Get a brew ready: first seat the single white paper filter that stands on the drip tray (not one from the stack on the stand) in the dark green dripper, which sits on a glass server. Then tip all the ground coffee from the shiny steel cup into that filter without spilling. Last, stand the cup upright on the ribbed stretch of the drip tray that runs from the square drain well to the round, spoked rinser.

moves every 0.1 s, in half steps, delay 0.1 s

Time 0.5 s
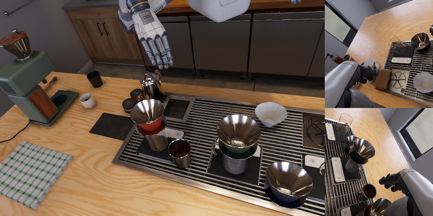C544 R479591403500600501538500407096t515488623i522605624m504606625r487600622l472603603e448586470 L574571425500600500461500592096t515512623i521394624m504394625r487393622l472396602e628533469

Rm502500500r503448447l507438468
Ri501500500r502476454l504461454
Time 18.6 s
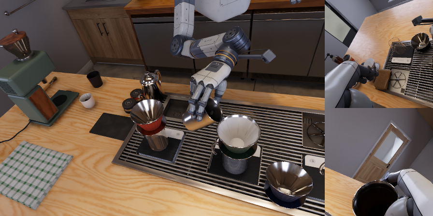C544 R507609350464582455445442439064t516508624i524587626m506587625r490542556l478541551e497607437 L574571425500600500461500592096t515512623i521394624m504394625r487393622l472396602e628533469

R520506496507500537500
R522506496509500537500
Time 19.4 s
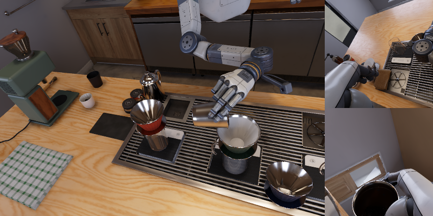C544 R514611349422551463486429431063t515508624i524586626m506587625r490543556l478542551e508604433 L574571425500600500461500592096t515512623i521394624m504394625r487393622l472396602e628533469

R516504497508500531500
R514504497508500529500
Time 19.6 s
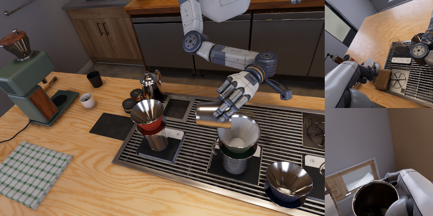C544 R516611349418544464493429430063t515508624i524586626m506587625r490543556l478542551e509603433 L574571425500600500461500592096t515512623i521394624m504394625r487393622l472396602e628533469

R513500495505500527500t501515499i499492500m500491499
R511502496505500526500
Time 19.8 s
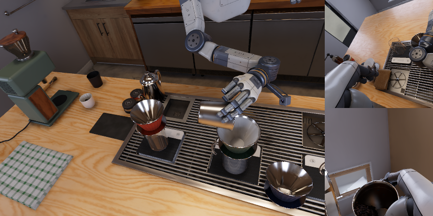C544 R517611348413535465501431428063t515508624i524586626m506587625r490543556l478542551e512603432 L574571425500600500461500592096t515512623i521394624m504394625r487393622l472396602e628533469

R512502498505500526500
R512502498505500526500
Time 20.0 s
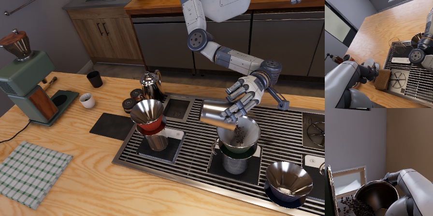C544 R519611348409525466509433426063t515508624i524586626m506587625r490543556l478542551e515602432 L574571425500600500461500592096t515512623i521394624m504394625r487393622l472396602e628533469

R512502498507502527500
R514502497507502527500
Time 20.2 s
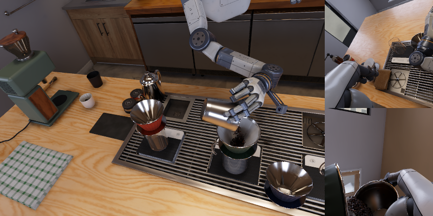C544 R519611348408518466514435426063t515508624i524586626m506587625r490543556l478542551e516602432 L574571425500600500461500592096t515512623i521394624m504394625r487393622l472396602e628533469

R514504497506500529500
R514504497506500529500
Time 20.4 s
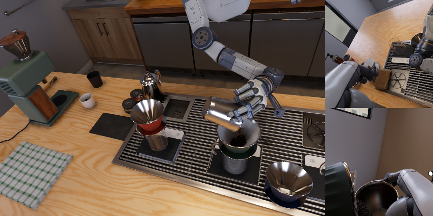C544 R521611347406507467522439424063t515508624i524586626m506587625r490543556l478542551e519601432 L574571425500600500461500592096t515512623i521394624m504394625r487393622l472396602e628533469

R512504498507500527500
R512504498507500523500
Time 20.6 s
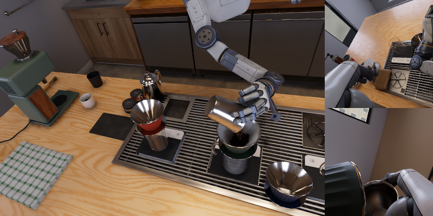C544 R523611347406497467529444422063t515508624i524586626m506587625r490543556l478542551e521601432 L574571425500600500461500592096t515512623i521394624m504394625r487393622l472396602e628533469

R508502498503500518500
R506500499502500512500
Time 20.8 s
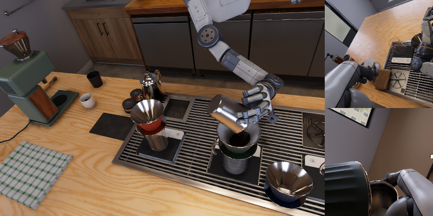C544 R524611347406490467533448421063t515508624i524586626m506587625r490543556l478542551e523601432 L574571425500600500461500592096t515512623i521394624m504394625r487393622l472396602e628533469

hold
hold
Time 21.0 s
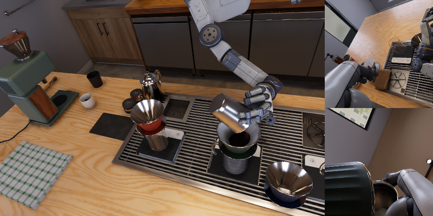C544 R524611347407487467535450421063t515508624i524586626m506587625r490543556l478542551e524600432 L574571425500600500461500592096t515512623i521394624m504394625r487393622l472396602e628533469

hold
hold
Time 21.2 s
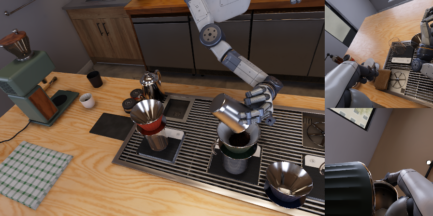C544 R524611347407487467535450421063t515508624i524586626m506587625r490543556l478542551e524600432 L574571425500600500461500592096t515512623i521394624m504394625r487393622l472396602e628533469

hold
hold
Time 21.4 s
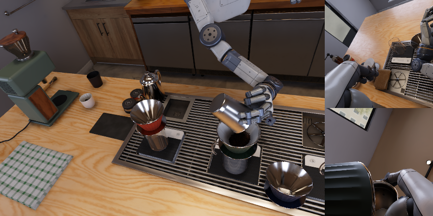C544 R524611347407487467535450421063t515508624i524586626m506587625r490543556l478542551e524600432 L574571425500600500461500592096t515512623i521394624m504394625r487393622l472396602e628533469

R498500500499500496500
R496500501498500490500
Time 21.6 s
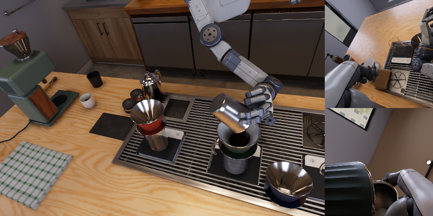C544 R524611347407487467535450421063t515508624i524586626m506587625r490543556l478542551e524600432 L574571425500600500461500592096t515512623i521394624m504394625r487393622l472396602e628533469

R492498502497500482500
R488496502493500477500
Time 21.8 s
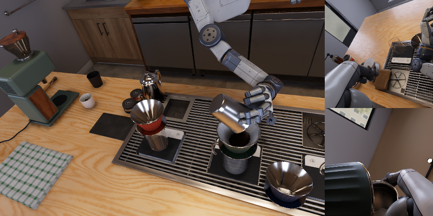C544 R524611347406491467532447421063t515508624i524586626m506587625r490543556l478542551e522601432 L574571425500600500461500592096t515512623i521394624m504394625r487393622l472396602e628533469

R486496503492500469500
R484496503493500465500
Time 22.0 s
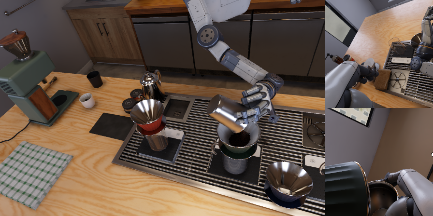C544 R522611347406500467527442423063t515508624i524586626m506587625r490543556l478542551e520601432 L574571425500600500461500592096t515512623i521394624m504394625r487393622l472396602e628533469

R482494503493500463500
R483494505491500463500
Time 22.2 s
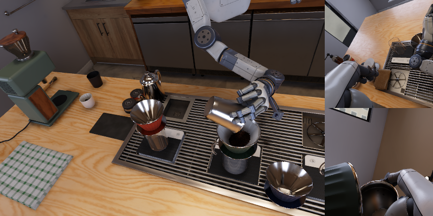C544 R521611347406509467520439424063t515508624i524586626m506587625r490543556l478542551e519601432 L574571425500600500461500592096t515512623i521394624m504394625r487393622l472396602e628533469

R488496512490500461500
R494496522491500463500
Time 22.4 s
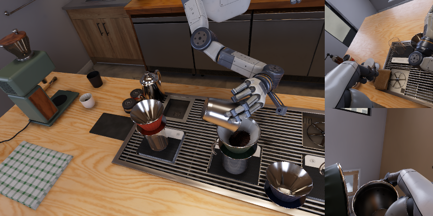C544 R519611348409525467509433426063t515508624i524586626m506587625r490543556l478542551e514603432 L574571425500600500461500592096t515512623i521394624m504394625r487393622l472396602e628533469

R502494532489502463500e477510507
R508496543487502464500
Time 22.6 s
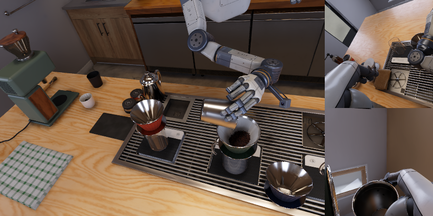C544 R519611351413536466499430429063t515508624i524586626m506587625r490543556l478542551e511604433 L574571425500600500461500592096t515512623i521394624m504394625r487393622l472396602e628533469

R516500550487502466500
R519504553489504463500
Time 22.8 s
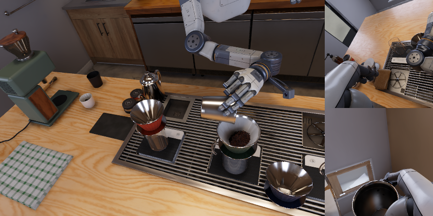C544 R520611356419546464489427432063t515508624i524586626m506587625r490543556l478542551e510606435 L574571425500600500461500592096t515512623i521394624m504394625r487393622l472396602e628533469

R520508551489504463500e508530529
R520512549487504466500e520538541
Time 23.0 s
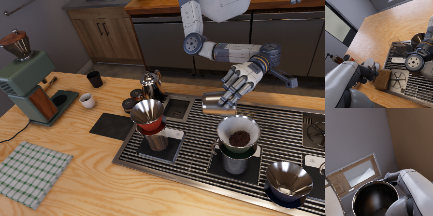C544 R522612361426556463477427435063t515508624i524586626m506587625r490543556l478542551e510609438 L574571425500600500461500592096t515512623i521394624m504394625r487393622l472396602e628533469

R519518547487504466500e523538544
R519522543487504464500e516530540
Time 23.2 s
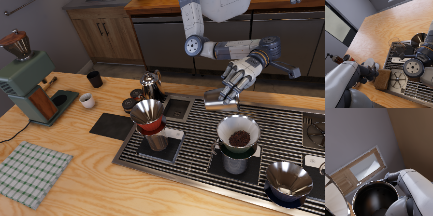C544 R524614367433563462467428439063t515508624i524586626m506587625r490543556l478542551e512614443 L574571425500600500461500592096t515512623i521394624m504394625r487393622l472396602e628533469

R518526541487504464500
R517530537487504464500
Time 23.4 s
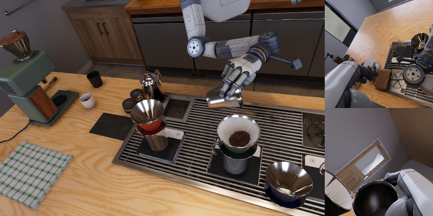C544 R526616370439569460459430442063t515508624i524586626m506587625r490543556l478542551e513615445 L574571425500600500461500592096t515512623i521394624m504394625r487393622l472396602e628533469

R517536537487504464500
R515536536487504466500
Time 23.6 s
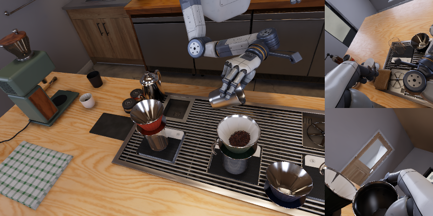C544 R528619374449575457448434446063t515508624i524586626m506587625r490543556l478542551e514618449 L574571425500600500461500592096t515512623i521394624m504394625r487393622l472396602e628533469

R515540534487504464500
R516542531489504463500
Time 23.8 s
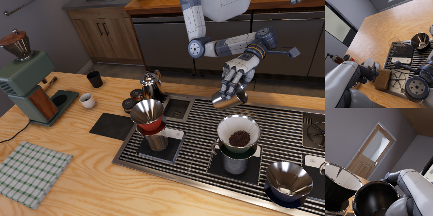C544 R530623378458579454439439450063t515508624i524586626m506587625r490543556l478542551e514620453 L574571425500600500461500592096t515512623i521394624m504394625r487393622l472396602e628533469

R516544530489504463500e493518536
R514546528487504464500e486516533
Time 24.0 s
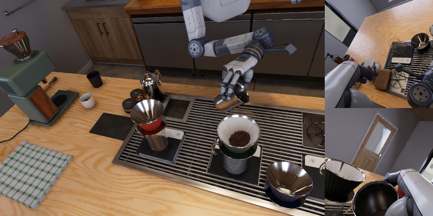C544 R532628382469582451430446454063t515508624i524586626m506587625r490543556l478542551e514622457 L574571425500600500461500592096t515512623i521394624m504394625r487393622l472396602e628533469

R514548530487504464500
R514548530489502463500
